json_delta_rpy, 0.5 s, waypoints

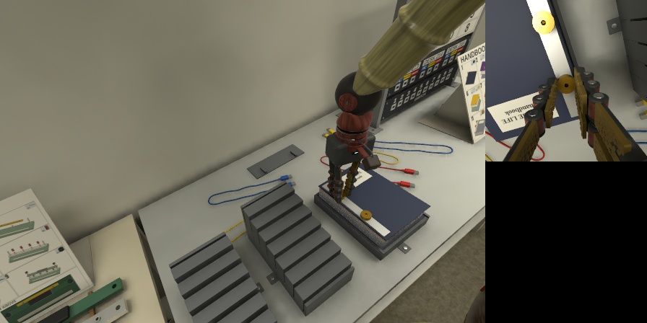R 520 90 107, -1 0 -100, 37 93 0, 22. Base. Camera 271 499 630, 67 -36 -65, -58 -80 -15

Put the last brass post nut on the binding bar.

{"arm": {"position": {"x": 0.7, "y": 0.6, "z": -1.8}, "rotation": {"roll": -0.3, "pitch": 0.0, "yaw": -70.8}, "grip": 0.00}, "base": {"forward": 0.0, "left": -0.1, "turn_left": 0.0}}
